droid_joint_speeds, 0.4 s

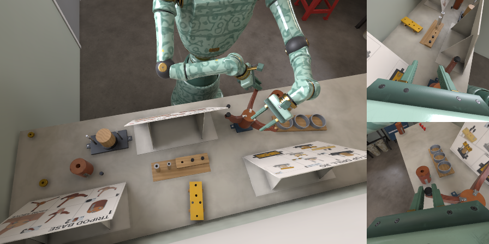R joints 62 15 -68 104 -143 66 -15, 454 129 197, 20 75 -63, 97 -26 0, 20. L joints 72 16 -47 62 -125 86 -70, 651 39 225, 19 -68 -71, -97 -26 -1, 50. Torso joints 304. Base. Camera 919 -369 966, -41 12 -91, 21 98 4

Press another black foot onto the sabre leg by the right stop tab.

[-0.04, 0.01, -0.01, -0.03, 0.00, -0.05, -0.02, 1.00, 0.00, 0.00, 0.00, 0.00, 0.00, 0.00, 0.00, 0.54, 0.000, 0.000, 0.000, 0.000]
